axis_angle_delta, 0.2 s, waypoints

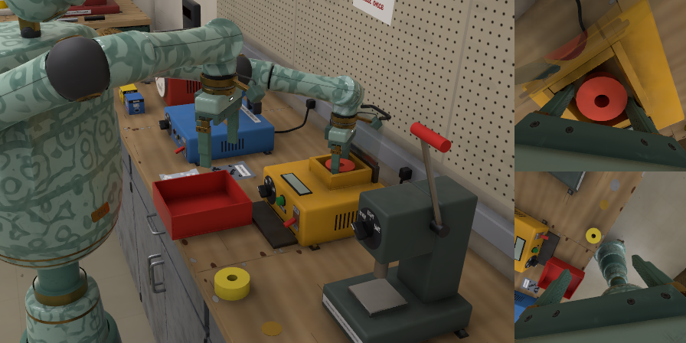R 409 51 364, 0 0 -100, 0 -100 0, 110. L 542 517 139, 1 -2 -100, 0 -100 2, 90. Camera 870 -902 861, -33 83 -46, 92 38 2

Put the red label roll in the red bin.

left position: 0.1 0.0 0.0; rotation: 0.57 -0.75 0.32 0.1
